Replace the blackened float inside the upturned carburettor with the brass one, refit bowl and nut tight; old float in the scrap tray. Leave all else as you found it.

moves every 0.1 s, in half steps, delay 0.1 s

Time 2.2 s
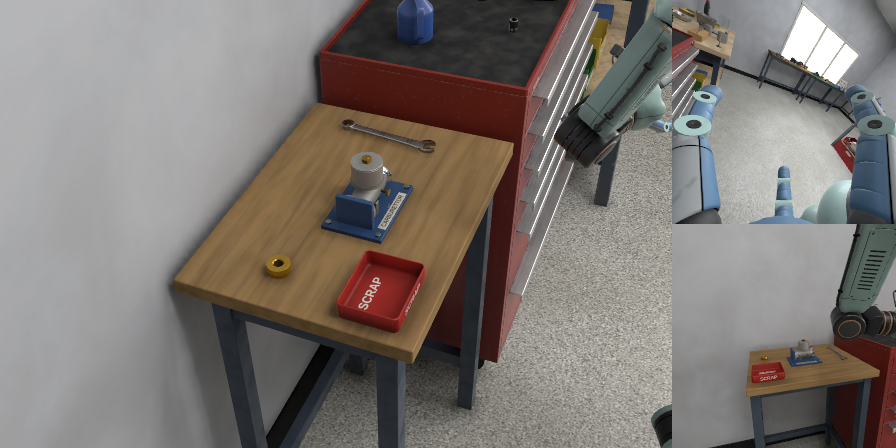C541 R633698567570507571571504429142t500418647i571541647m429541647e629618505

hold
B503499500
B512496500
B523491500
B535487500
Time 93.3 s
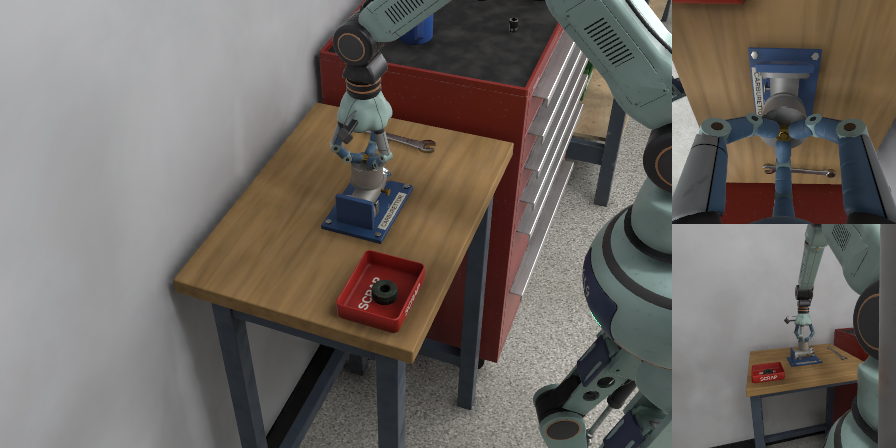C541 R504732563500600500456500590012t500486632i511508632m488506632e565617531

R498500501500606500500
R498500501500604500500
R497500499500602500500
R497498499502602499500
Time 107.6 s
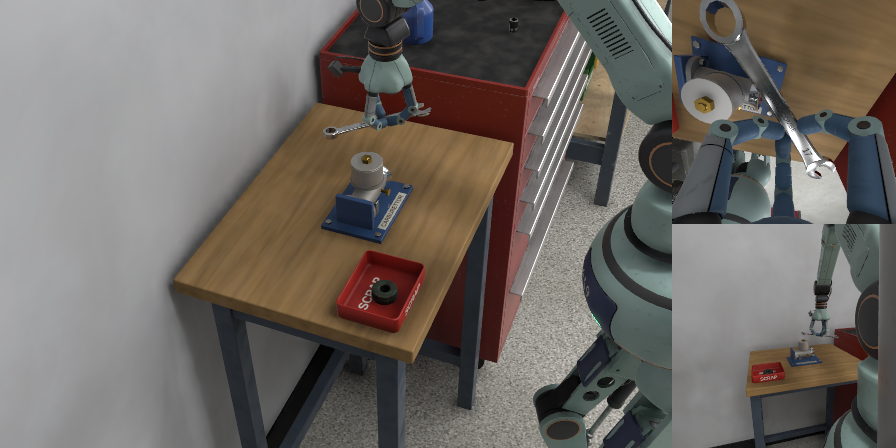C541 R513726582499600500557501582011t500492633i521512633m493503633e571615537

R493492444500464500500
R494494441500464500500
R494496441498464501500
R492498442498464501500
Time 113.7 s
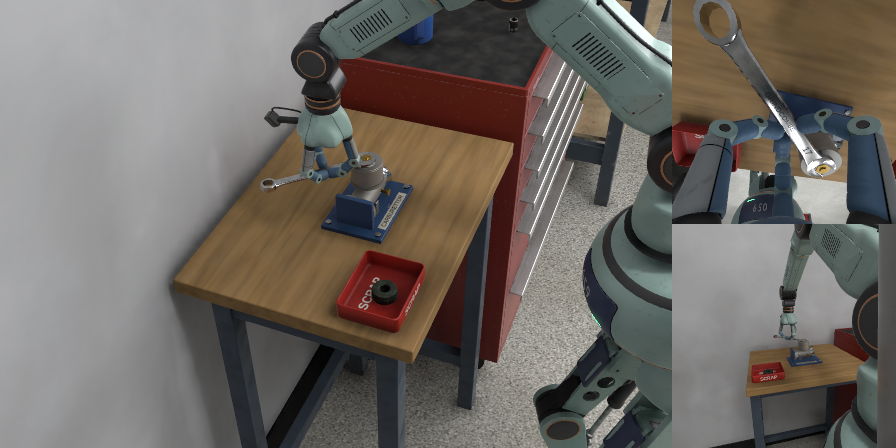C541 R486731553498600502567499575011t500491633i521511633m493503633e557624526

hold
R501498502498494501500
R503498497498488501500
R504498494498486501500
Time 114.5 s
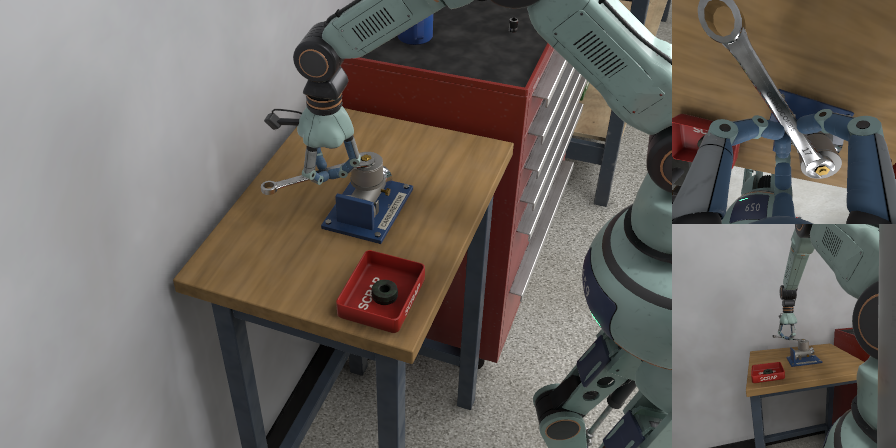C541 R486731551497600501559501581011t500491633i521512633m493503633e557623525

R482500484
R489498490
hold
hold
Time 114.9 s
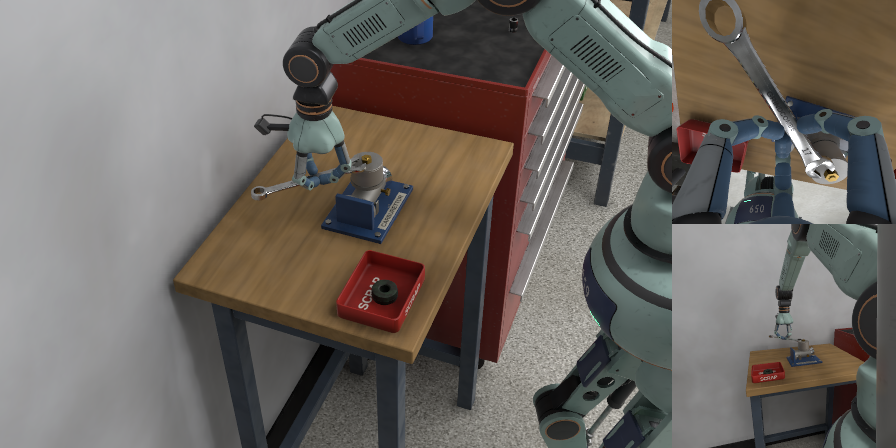C541 R483731548497600501559501581011t500491633i521512633m493503633e555624524

hold
R502476506500502500500
R510458518500506500500
R523466549500514500500
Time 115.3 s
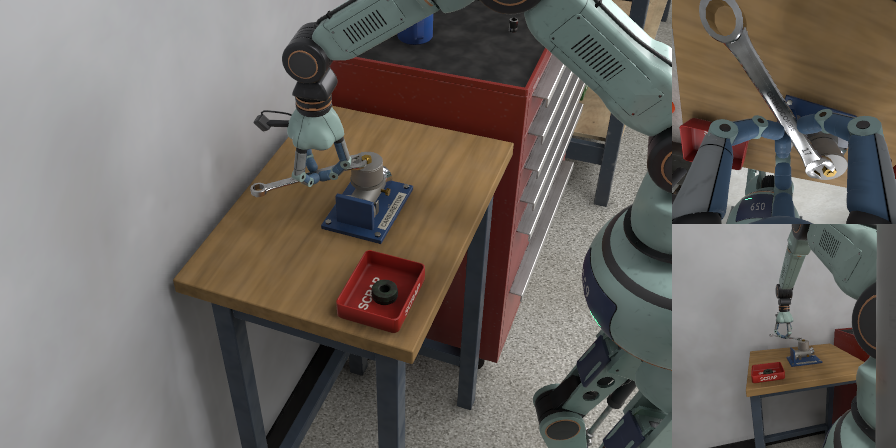C541 R483726550497600501560501580011t500491633i521512633m493503633e557622525

R538488577500524500500
R545498594500530500500
R549498598499532498500
R549500598499532498500
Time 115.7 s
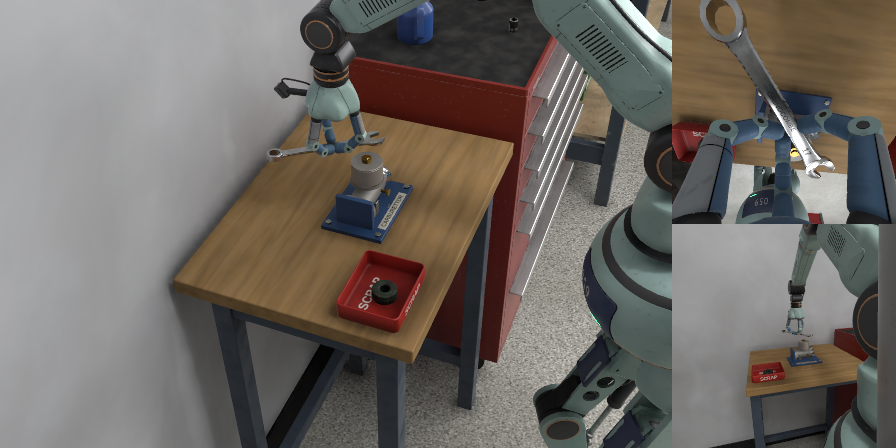C541 R493725569498600501575501566011t500491633i521512633m493503633e562621533

R548504595500532500500
R548514595500534500500
R544528592499534498500
R542544586501532497500
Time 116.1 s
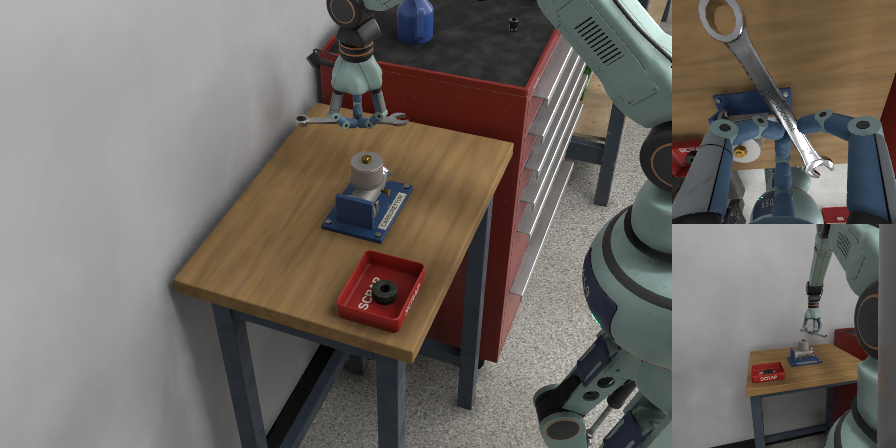C541 R503728589499600500589501545011t500491633i521512633m493503633e564623543

R539558579502532499500
R536566574502532499500
R535570570500532500500
R533570566500530500500
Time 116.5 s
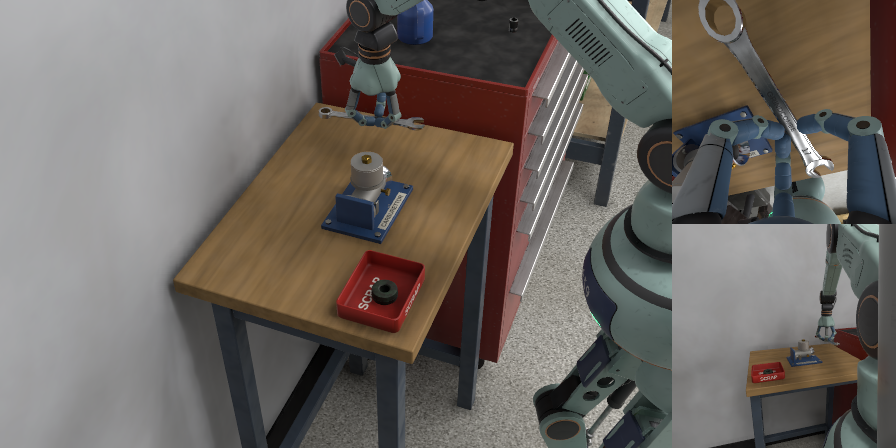C541 R512742606499600500598501522011t500491633i521512633m493503633e563632555

R530564559502528499500
R523550542502520499500
R514538527502512499500
R506528515502506499500
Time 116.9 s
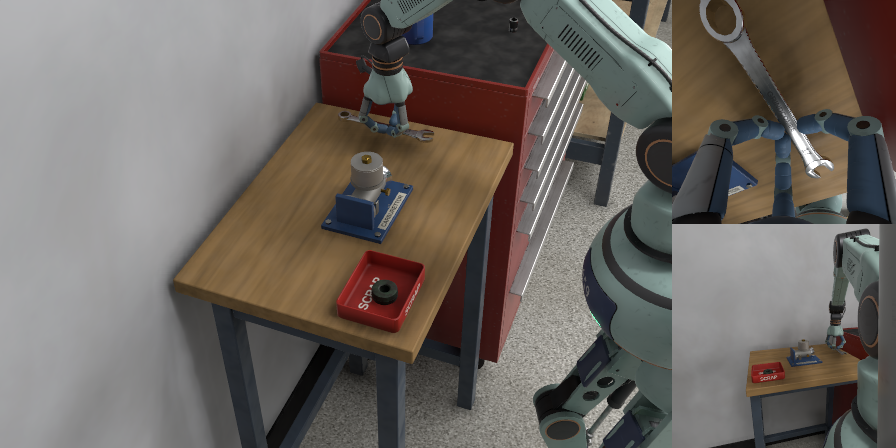C541 R517754616500600500600500506011t500491633i521512633m493503633e563641563

R503524507
R503524501
R500522500
R499512498
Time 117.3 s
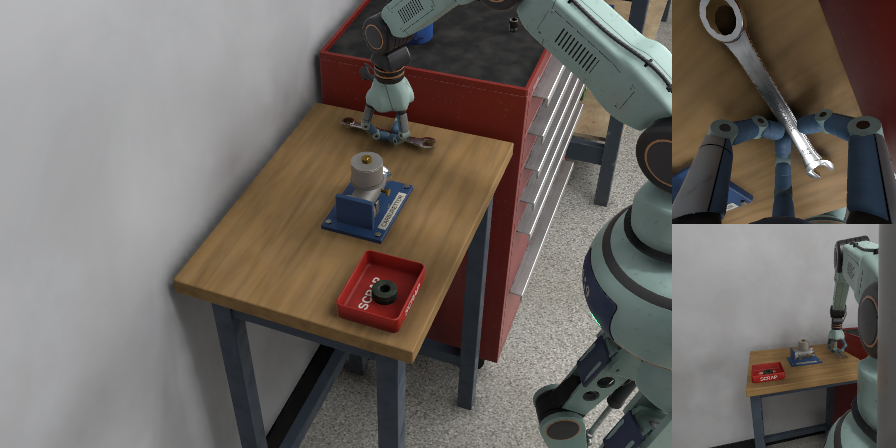C541 R517759617500600500600500505011t500491633i521512633m493503633e562644564

R500504500
Rt500497499i497498498m499502498
Rt500486500i502501500m489508500
Rt500480500i506503500m481512500
Rt500481501i507504501m481512501
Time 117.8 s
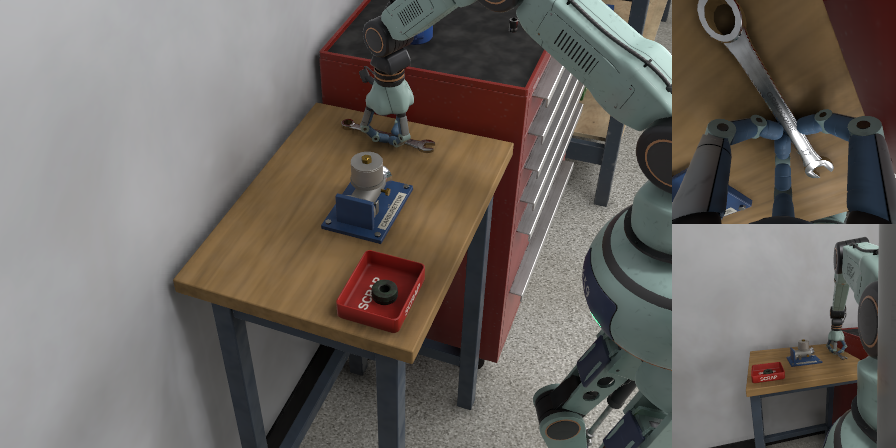C541 R517760617500600501600500505020t500484632i521512632m488506632e562644564

Rm488507500
Rt500496500m495503500
Rt500499500
hold
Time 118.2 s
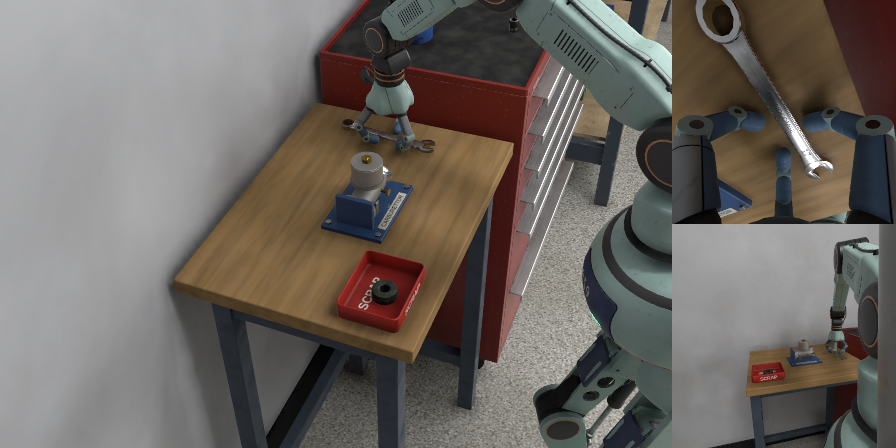C541 R517760617500600501600500505046t500469633i527516633m473515633e562644564

hold
R500478500
R499454498
R505436496502502504500
R508428492506502508500t500498502i506503507m494504507
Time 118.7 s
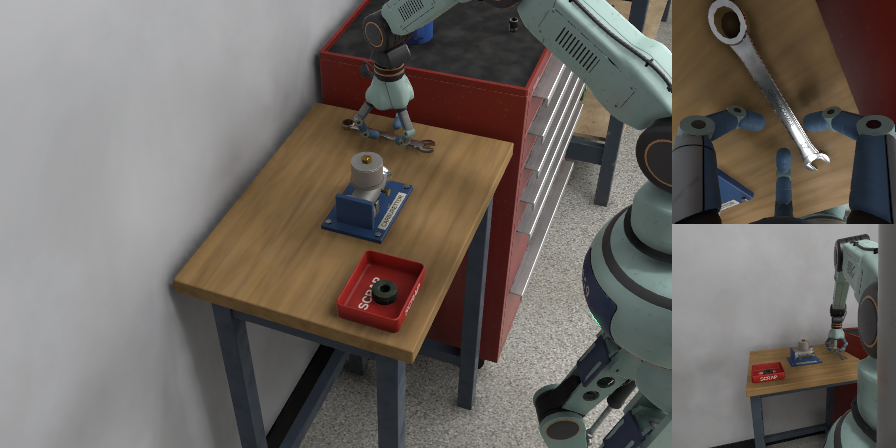C541 R517753617500600501600500505046t500469633i527516633m473515633e564639562

R514418487512500512500t500491510i516509514m484510514
R520414480516498517500t500474513i524514512m476514512
R523408477520500522500t500471510i521512507m479512507
R525412476520500522500t500479504
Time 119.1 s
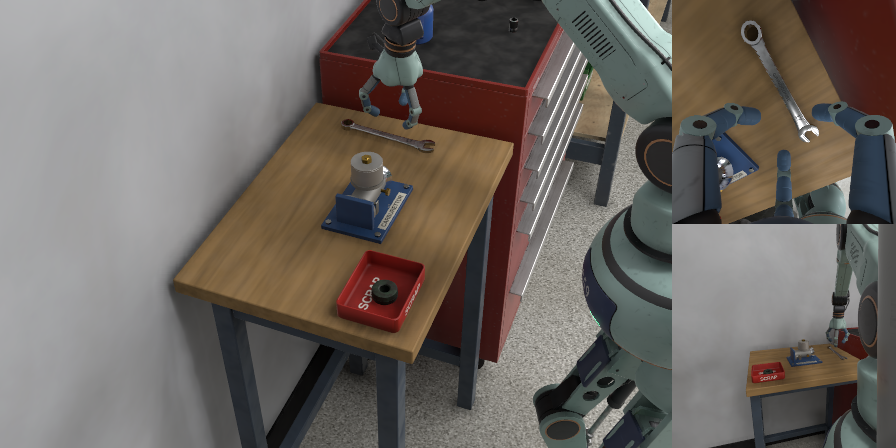C541 R520735614488599511599511505086t500452645i546526646m454526646e574620551

R525410476520500522500
R525412478520500522500
R524418479520500520500t500499500
R520428480516500517500
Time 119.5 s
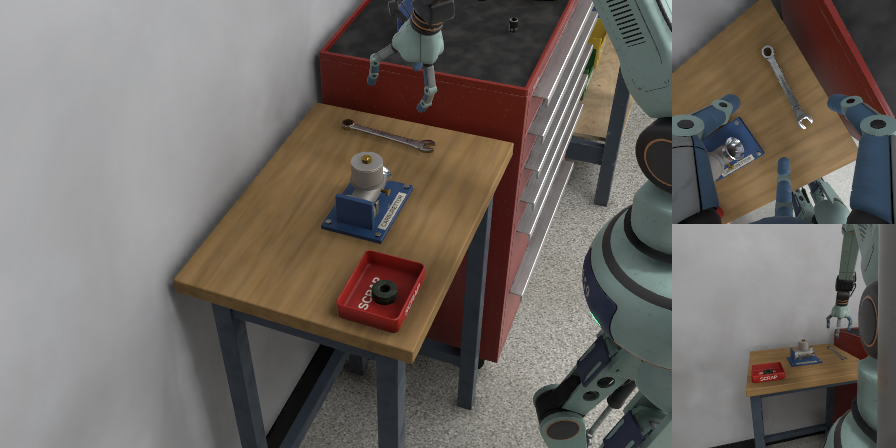C541 R525716609472592527596527508109t500438647i554531647m446531647e588605536

R515442485513500514500
R509460492508500509500
R505480496504500505500
hold
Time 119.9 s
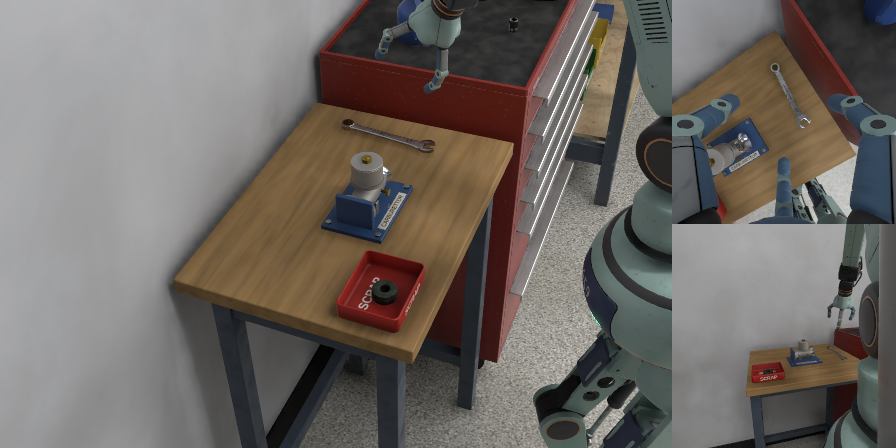C541 R528704606464586535593535511109t500437647i554531647m446531647e595601528

hold
hold
hold
hold
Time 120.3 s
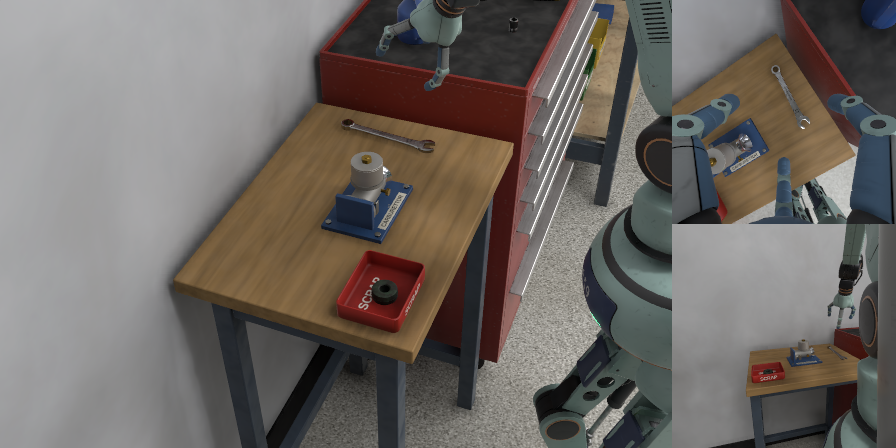C541 R528704606464586535593535511109t500437647i554531647m446531647e595601528

hold
hold
hold
hold
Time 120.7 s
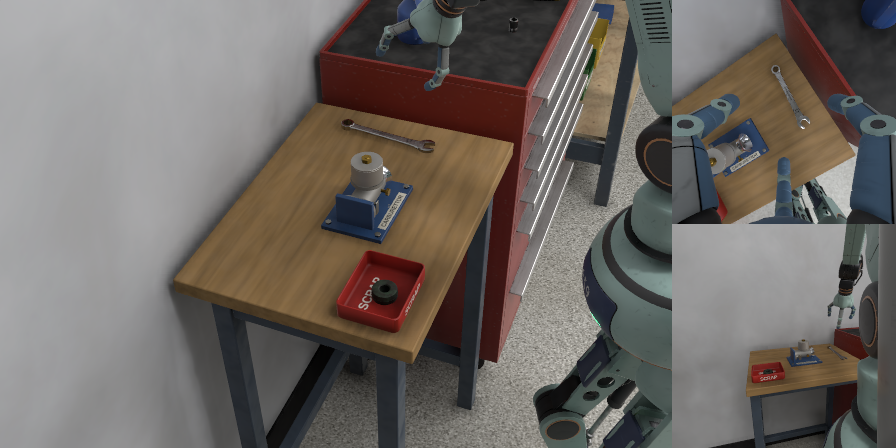C541 R528704606464586535593535511109t500437647i554531647m446531647e595601528

done
